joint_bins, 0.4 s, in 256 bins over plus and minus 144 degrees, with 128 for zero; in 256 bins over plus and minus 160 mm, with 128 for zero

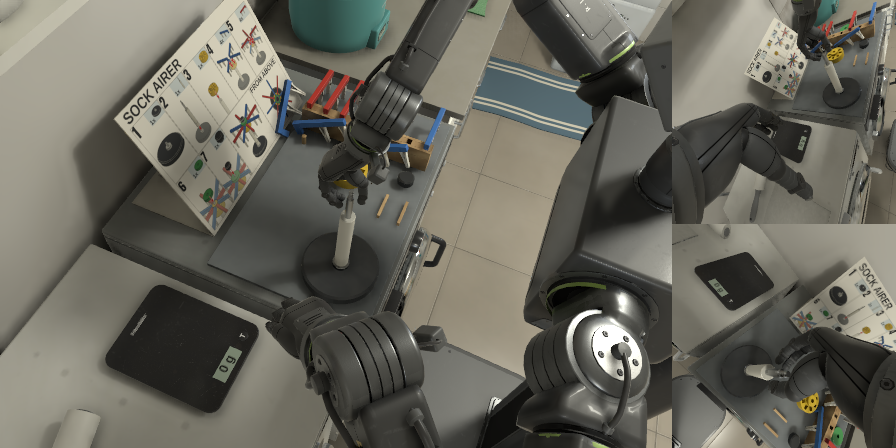R joints 123 15 -115 112 98 -62 82, 415 23 243, -34 -6 -94, 92 17 -34, 22, tips 12 22 104, 20 57 105, 6 57 105, -8 34 55, -18 33 49. L joints 102 96 -70 134 108 -81 7, 337 305 344, -6 5 -100, -82 57 8, 81, tips 13 10 103, 18 -89 104, 3 -90 105, -11 -90 102, -24 -88 86. Torso joints 785. Base. Camera 264 512 939, 18 -52 -83, -91 -42 7

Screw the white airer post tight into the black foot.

120 131 135 124 134 128 77 71 128 128 128 128 128 128 128 128 128 128 128 128 128 128 128 128 128 128 128 128 128 128 255 128 128 128 128 128 128 128 128 128 128 128 128 128 128 128 128 128 128 128
